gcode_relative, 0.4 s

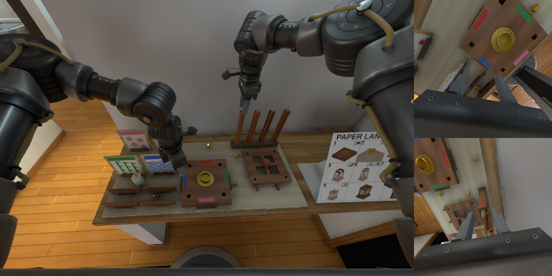R 653 -158 265, 0 -1 -100, 100 5 0, 40. L 438 99 157, 3 -5 -100, -88 -47 0, 57. Base. Head 0 48. Camera 129 -8 657, 67 0 -74, 0 -100 -1

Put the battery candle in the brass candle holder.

T2 G91 G1 X-1.4 Y100.0 Z11.9 A-2.5 B-1.6 C26.4 S57.1
